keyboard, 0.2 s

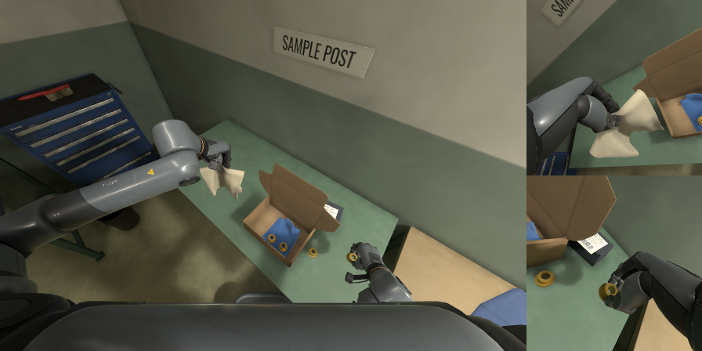R 346 713 164, 2 99 10, 33 -10 94, 19, tips 17 28 124, 25 66 125, 6 61 124, -13 57 121. L -130 442 376, 0 100 0, -42 0 -91, 0, tips 12 -37 124, 24 -51 125, 6 -54 126, -13 -48 121. Base. Head 0 52. Camera 836, 0 79 62, 100 0 0

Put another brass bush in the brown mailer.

R> a40 r1 s17 e6 x15
